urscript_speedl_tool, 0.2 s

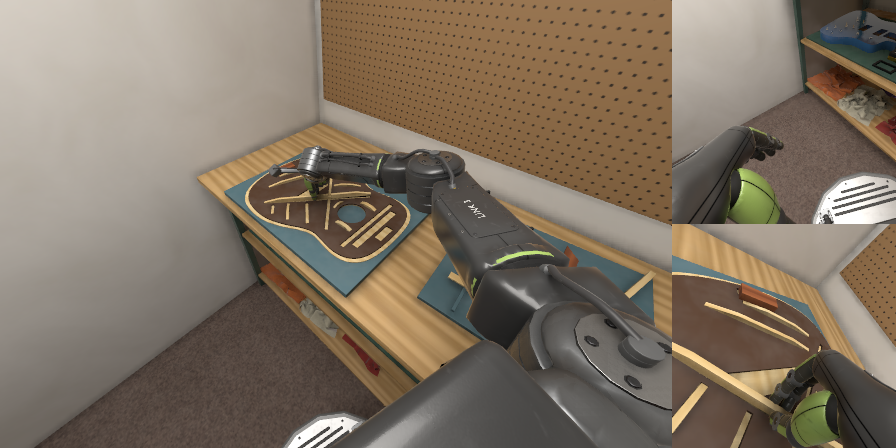R -71 523 645, 3 100 6, -7 -6 100, 4, tips 15 36 124, 24 55 126, 6 56 125, -10 42 57, -21 41 53. L -254 662 -76, 37 92 11, 58 -14 -80, 96, tips 15 12 123, 21 -106 124, 4 -106 125, -13 -107 122, -28 -104 102. Base. Head -29 46. Camera 1434, 0 72 70, 100 0 0

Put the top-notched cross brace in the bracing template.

speedl(in_tool([0.009, 0.000, 0.003, 0.00, 0.00, 0.01]), a=5) # right
rq_move(255) # right
set_thumb([0.000, 0.000, 0.000]) # right
set_index([0.000, 0.000, 0.000]) # right
set_middle([0.000, 0.000, 0.000]) # right
set_ring([0.000, 0.000, 0.000]) # right
set_little([0.000, 0.000, 0.000]) # right
speedl(in_tool([0.000, 0.000, 0.000, 0.00, 0.00, 0.00]), a=5) # left
rq_move(0) # left
set_thumb([0.000, 0.000, 0.000]) # left
set_index([0.000, 0.000, 0.000]) # left
set_middle([0.000, 0.000, 0.000]) # left
set_ring([0.000, 0.000, 0.000]) # left
set_little([0.000, 0.000, 0.000]) # left
set_base([0.000, 0.000, 0.00])
set_head([0.00, 0.00])
